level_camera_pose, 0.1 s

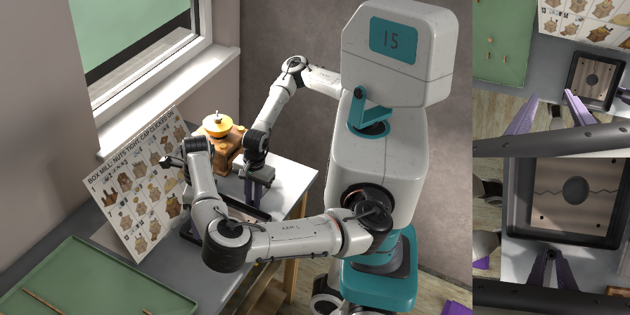R 56 1201 1181, 0 100 1, -85 0 53, 20. L -91 1017 919, 0 100 0, 19 0 98, 61. Base. Camera 1215, 0 65 76, 100 0 0
R514800545500600501415500553020 L477754480500600500519500598061 B500500500

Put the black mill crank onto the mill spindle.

R514794546500600501415500553000
